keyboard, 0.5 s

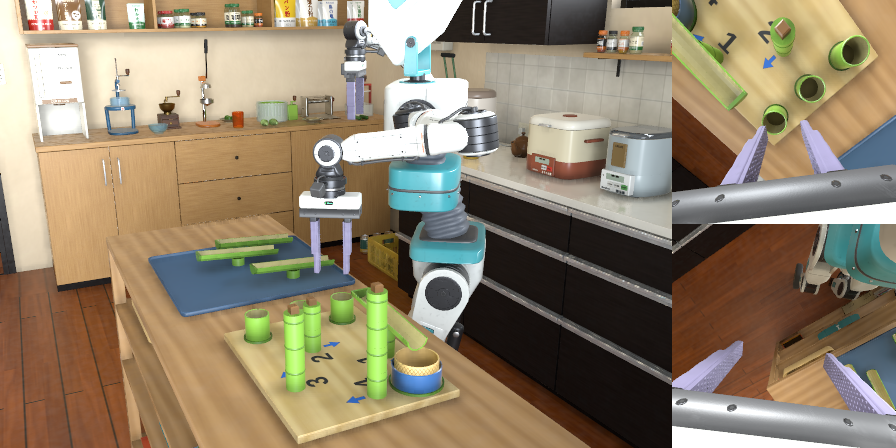R 61 282 2172, 0 100 0, -23 0 -97, 128. L -15 513 1361, 0 100 0, -99 0 15, 53. Base. Camera 656, 0 29 96, 100 1 0

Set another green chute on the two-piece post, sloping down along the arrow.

L> a49 f13 w105 e19
